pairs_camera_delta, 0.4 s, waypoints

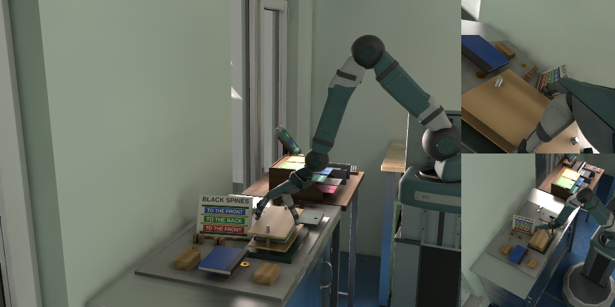R 150 216 1583, -4 99 15, -93 -9 35, 96, tips 16 -19 119, 21 110 122, 4 110 124. Base. Camera 667, -2 -97 -22

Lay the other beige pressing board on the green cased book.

position x=+0 y=+27 z=+7 rotation rx=-0.1 ry=-0.1 rz=+0.0 thumb thumb_x=-2 thumb_y=+15 thumb_z=+3 index index_x=-1 index_y=-15 index_z=+4 middle middle_x=+1 middle_y=-10 middle_z=+1 | base forward=+0 left=+0 turn_left=+0.0
